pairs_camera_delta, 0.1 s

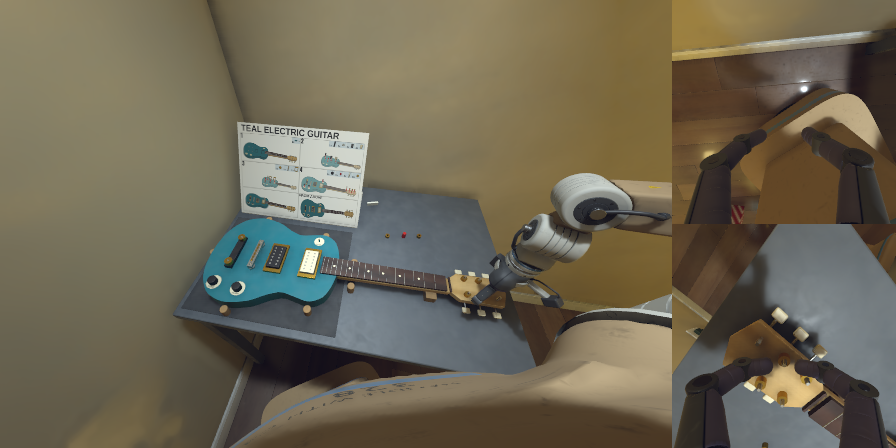R 366 178 553, 0 66 75, -87 38 -32, 22, tips 0 -20 130, 0 19 130. L -321 728 581, 0 66 75, 22 -73 64, 40, tips 0 28 146, 0 -28 147. Base. Head -20 49. Camera 1347, 0 -66 -75

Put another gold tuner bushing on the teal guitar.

R: position x=-2 y=-14 z=-10 rotation rx=-0.1 ry=+1.0 rz=+1.1 grip=+2 thumb thumb_x=+0 thumb_y=-1 thumb_z=+0 index index_x=+0 index_y=+2 index_z=+0 | L: position x=+0 y=+0 z=+0 rotation rx=+0.0 ry=+0.0 rz=+0.0 grip=+1 thumb thumb_x=+0 thumb_y=+0 thumb_z=+0 index index_x=+0 index_y=+0 index_z=+0 | base forward=+0 left=+0 turn_left=+0.0
